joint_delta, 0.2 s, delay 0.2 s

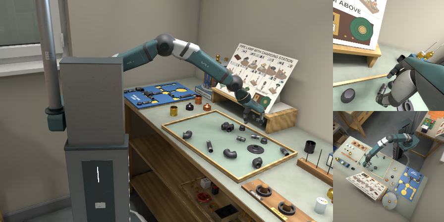R joints 98 55 68 19 15, -14 -734 88, 15 -5 -99, -33 -94 0, 33, tips 15 14 124, 15 79 125, 6 43 74. Torso joints 664. Base. Camera -1307 -174 743, 91 -10 -41, -9 -100 3

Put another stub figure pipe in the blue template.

R515529444524493499t500500500i500500500m500500499 B500500500
